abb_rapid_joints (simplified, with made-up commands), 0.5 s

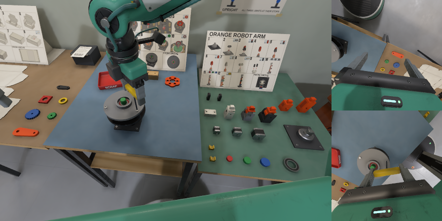R joints 137 7 -119 106 -47 63 133, 457 43 190, 2 0 -100, -84 -54 -2, 71. L joints 108 77 -79 120 108 -112 47, 420 401 236, 0 0 -100, 0 100 0, 110. Torso joints 505. Base. Camera 130 -8 492, 63 -9 -77, -14 -99 0
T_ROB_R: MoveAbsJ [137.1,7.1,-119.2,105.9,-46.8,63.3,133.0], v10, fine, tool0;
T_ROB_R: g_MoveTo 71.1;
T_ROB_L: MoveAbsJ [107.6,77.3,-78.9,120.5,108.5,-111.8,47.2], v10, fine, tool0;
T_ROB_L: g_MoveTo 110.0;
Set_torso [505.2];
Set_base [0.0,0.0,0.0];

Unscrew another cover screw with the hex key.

T_ROB_R: MoveAbsJ [134.2,8.2,-117.2,106.0,-49.9,64.7,122.8], v30, fine, tool0;
T_ROB_R: g_MoveTo 61.1;
T_ROB_L: MoveAbsJ [107.6,77.1,-78.9,120.4,108.4,-111.8,47.3], v10, fine, tool0;
